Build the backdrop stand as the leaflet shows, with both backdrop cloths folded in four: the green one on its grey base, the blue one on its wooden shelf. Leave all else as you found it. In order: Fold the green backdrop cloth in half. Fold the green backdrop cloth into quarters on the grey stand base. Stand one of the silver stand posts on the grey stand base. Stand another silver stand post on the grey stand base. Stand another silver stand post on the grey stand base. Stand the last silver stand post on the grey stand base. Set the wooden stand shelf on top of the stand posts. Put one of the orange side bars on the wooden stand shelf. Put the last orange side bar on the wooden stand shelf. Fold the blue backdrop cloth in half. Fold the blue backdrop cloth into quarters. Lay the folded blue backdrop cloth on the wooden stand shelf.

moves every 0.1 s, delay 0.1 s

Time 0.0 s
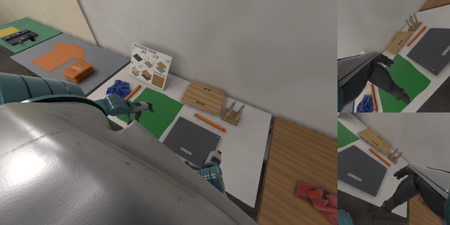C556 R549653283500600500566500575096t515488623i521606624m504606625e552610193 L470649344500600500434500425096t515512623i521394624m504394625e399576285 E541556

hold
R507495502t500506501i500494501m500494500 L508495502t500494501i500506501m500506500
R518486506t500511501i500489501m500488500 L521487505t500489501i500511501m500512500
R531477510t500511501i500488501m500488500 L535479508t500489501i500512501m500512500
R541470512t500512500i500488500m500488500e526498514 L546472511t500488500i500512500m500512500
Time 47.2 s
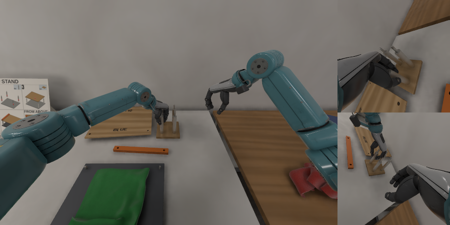C536 R550571357501600499441501581028t515525624i521569625m504569625e598561289 L495601373500600500441500419012t515467624i521439625m504441625e434551298 E500536

hold
Lt501486496
Rt500498500i500502500m500502500 L500499500t502485496
L500492499i499510497
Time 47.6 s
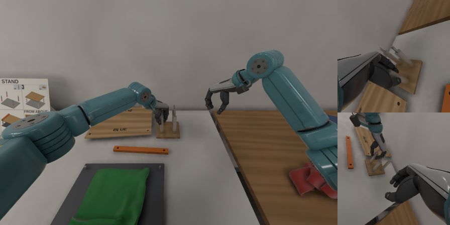C536 R550571357501600499441501581028t515525624i521569625m504569625e598561289 L495600373500600500441500419012t515468624i522440625m504441626e434551298 E500536

L499483498t502484495m500506497e497488502
L495475494
R499500500 L488470487t502483494i499511496
R496501501 L479470478499499500500t502482494i499512496m501507497
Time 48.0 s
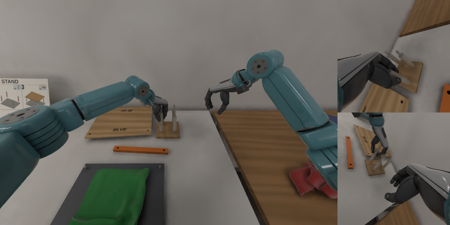C536 R550571357500600499441501581032t515524624i521571625m504570625e598561289 L493593371500600501441500419012t515467624i522440625m503441625e432547298 E500536

R490503504 L473472472499498500500
R477506509 L472479469499497500500
R464509514 L472485469499495500500
R454512518 L473490471499493500500e465492483
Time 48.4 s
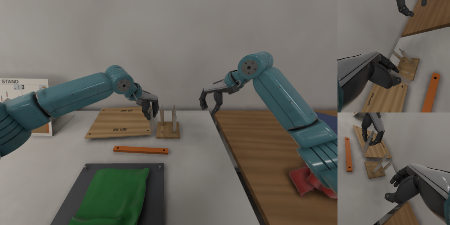C536 R543573360500600499441501581032t515524624i521571625m504570625e595561291 L483582359500600500444500417011t516467624i522440626m504441625e415542294 E500536

R449513521 L474493472499493500500e468492482
R448514521 L475494473499493500500
R449514520 L476494474500493500500
R456511517 L480495478500494500500
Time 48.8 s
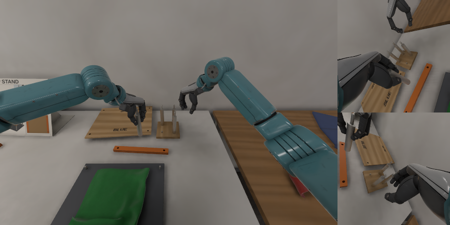C536 R522579368501600499441501581032t515524624i521571625m504570625e578559297 L472579347500600500453500411011t516467624i522440626m504441625e401539286 E500536

R467508513502500501500 L485496483499495500500
R483505508 L493498491
R495502503 L498499497
R500500501
